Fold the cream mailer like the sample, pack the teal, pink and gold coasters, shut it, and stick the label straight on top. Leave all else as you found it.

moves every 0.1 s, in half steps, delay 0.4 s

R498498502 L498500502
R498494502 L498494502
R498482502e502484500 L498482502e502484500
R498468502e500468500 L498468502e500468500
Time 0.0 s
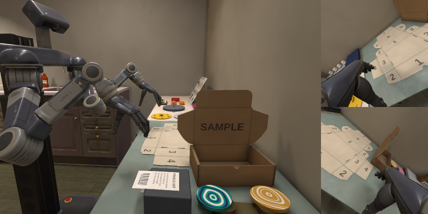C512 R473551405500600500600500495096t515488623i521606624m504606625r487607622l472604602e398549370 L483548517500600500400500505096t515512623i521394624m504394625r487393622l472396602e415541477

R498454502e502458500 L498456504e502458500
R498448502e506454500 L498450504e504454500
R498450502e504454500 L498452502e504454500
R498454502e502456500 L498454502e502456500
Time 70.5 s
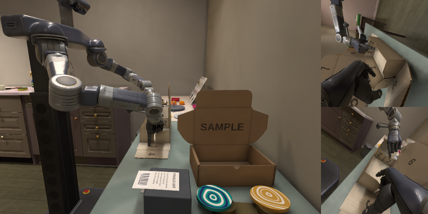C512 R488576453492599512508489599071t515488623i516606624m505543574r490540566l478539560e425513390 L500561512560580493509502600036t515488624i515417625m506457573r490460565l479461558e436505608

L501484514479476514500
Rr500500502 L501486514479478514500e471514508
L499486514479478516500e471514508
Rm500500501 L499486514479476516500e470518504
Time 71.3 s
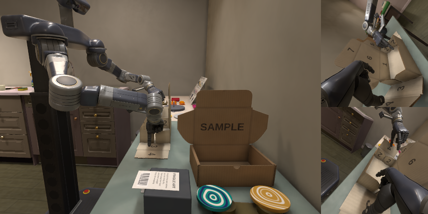C512 R488576453492599512508489599071t515488623i516606624m507543574r490540566l478539560e426513391 L499552518546588485476529593049t515497624i515410625m507457574r490459566l478461560e425510612

Rm499500501 L501486514479478516500
L499486516479478514500
L499486516479476514500
L499486516479476516500
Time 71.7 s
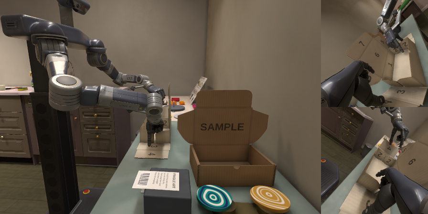C512 R488576453492599512508489599071t515488623i516606624m507543574r490540566l478539560e426513391 L498549522538590477453540579049t515497624i515410625m507457574r490459566l478461560e416516611

L499486514479476516500
Rr499501502 L499486514479478516500
L499486516479478514500
Rm501501501 L499486516479476514500
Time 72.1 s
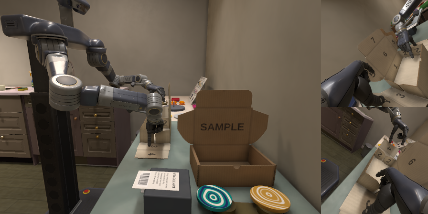C512 R488576453492599512508489599071t515488623i516606624m506543574r490540566l478539560e426513391 L498546525532589468436545562049t515497624i515410625m507457574r490459566l478461560e409521610

L499490518479476516500
L498496526479478516500
Rm500500501r500500503 L499508536483480513500
L501526542491490507500
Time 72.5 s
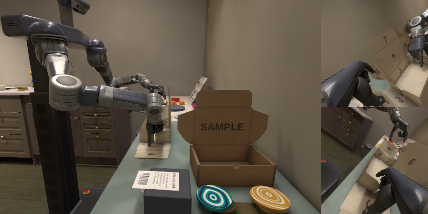C512 R488576453492599512508489599071t515488623i516606624m506543574r489540566l478539560e426513391 L498543528528587459421545542049t515497624i515410625m507457574r490459566l478461560e402527606

Rr501500503 L503546542e477486514
L504564532502502500500e481490511
L501578514504502500500e488504497
L499586492e493518483
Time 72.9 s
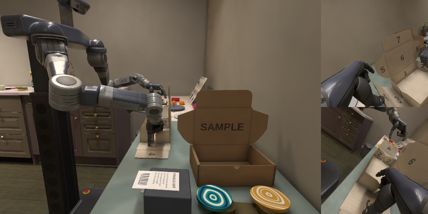C512 R488576453492599512508489599072t515488623i516606624m507544574r489540566l478539560e426513391 L498545535526584452413542525049t515497624i515410625m507457574r490459566l478461560e395530604

Rr500501502 L498572476502502498500
L496528468500504496500
Rm499499502 L497490464500508496500
L495472456501514492500
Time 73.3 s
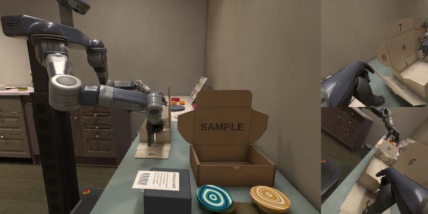C512 R488576453492599512508489599072t515488623i516606624m507544574r490540566l478539560e426513391 L498558539525585453413541527049t515497624i515410625m507457574r490459566l478461560e393529605

L496472448501520488500
L494478441501522488500
Rm500500501r499500501 L495486437499522488500i500499500
L495494435499524488500
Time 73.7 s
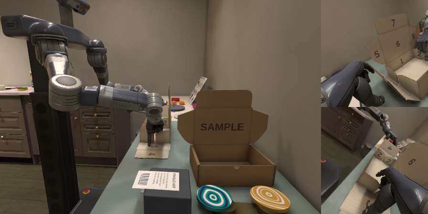C512 R488576453492599512508489599071t515488623i516606624m506543574r490540566l478539560e426513391 L497562531526584452416544532049t515497624i515410625m507457574r490459566l478461560e395532602

L496502446499522488500
L497506464501520490500
Rm501501501 L497508480503518492500
L499508486503518492500e515508489
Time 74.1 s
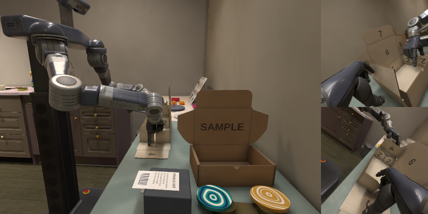C512 R488576453492599512508489599071t515488623i516606624m506543574r490540566l478539560e426513391 L497559519525582448426551544049t515497624i515410625m507457574r490459566l478461560e400532601

Rr501500502 L499512486502514496500e517504493
L497518480504506502500e518496499
L497518480504498506500e518492503
L499512488i501501501
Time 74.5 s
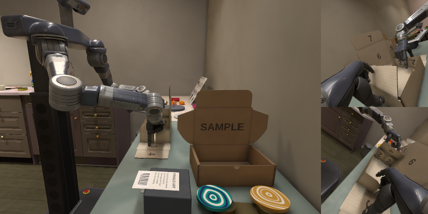C512 R488576453492599512508489599071t515488623i516606624m506543574r489540566l478539560e426513391 L496560512523580445438556556049t515497624i514409625m507457574r490459566l478461560e405535598

Li501501501
Rm499500501 L500502498502500500500
Li501501500
Lt502500501
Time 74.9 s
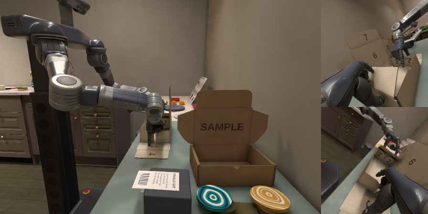C512 R488576453492599512508489599072t515488623i516606624m507544574r490540566l478539560e426513391 L496563509520582446438554557049t514497624i515409625m507457574r490459566l478461560e408535598

Li501501500
hold
Rr499500502 L498502498
Lt501493500i500507500m500500499r500500499l501500499
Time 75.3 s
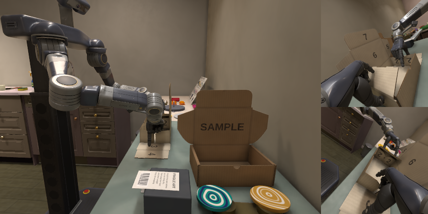C512 R488576453492599512508489599071t515488623i516606624m506544574r490540566l478539560e426513391 L496563509520582446438553558050t514498625i515409626m507457574r490459566l478461560e409534598

Lm500500498r500500497l501499498
Lt501493500m500500497
Rm501500500 Lt501492500i500507500r500500497l500500498
Li500507500m500500498l500500498
Lt502492500i501507500m500500498r500499498l500500498
Rr501500502 Lt502491500i501507500m500500497r500499498l500499498
Lm500500497r500500497l500499498
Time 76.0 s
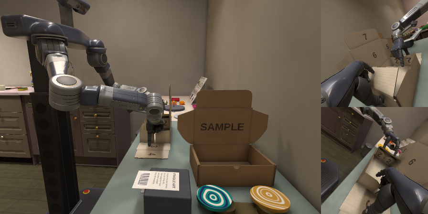C512 R488576453492599512508489599071t515488623i516606624m506544574r490540566l478539560e426513391 L496563509520582446438553558047t514496624i515411625m507457572r490459564l479460558e409534598

Lt502494500i501504500r499499497l500499498
Rm499500501 Lt502495500i500502500r499500499
Lt502497500i500501500m500500501r500500501l500500501
Li500500501m500500502l501501502
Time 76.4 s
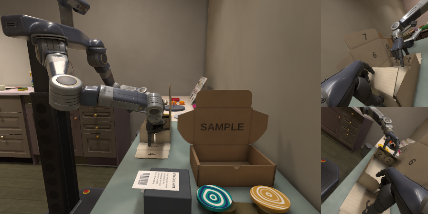C512 R488576453492599512508489599071t515488623i516606624m507544574r490540566l478539560e426513391 L496563509520582446438553558045t513495624i515414625m507457569r490459561l479460556e408534598

Rm500500502 Lt502497500r500500502
Li500499500m500500502r500500502l501501502
Rr499501502 Lt502498501m500500502r500500502
Lm500500502r500500502
Lt502498500i500499500m500500502l500500501
